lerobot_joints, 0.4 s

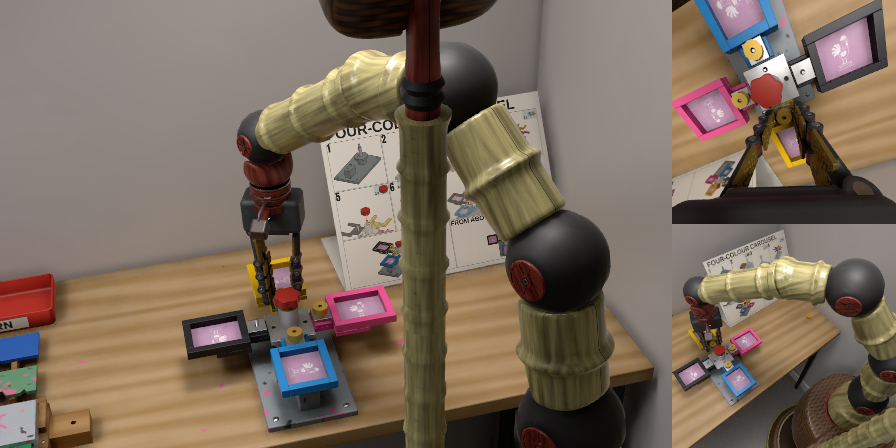R joints -35 10 26 87 0 57 50, 500 331 106, -1 -1 -100, 25 97 -1, 32. Torso joints 121. Camera -799 341 1059, 84 -7 -54, -11 -99 -5
{"j1.pos": -35.3, "j2.pos": 10.0, "j3.pos": 26.1, "j4.pos": 87.1, "j5.pos": -0.4, "j6.pos": 57.2, "j7.pos": 49.8, "grip.pos": 24, "t1.pos": 120.6}

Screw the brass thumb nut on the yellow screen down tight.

{"j1.pos": -35.1, "j2.pos": 9.7, "j3.pos": 26.2, "j4.pos": 87.4, "j5.pos": -0.2, "j6.pos": 56.6, "j7.pos": -1.5, "grip.pos": 13, "t1.pos": 120.6}
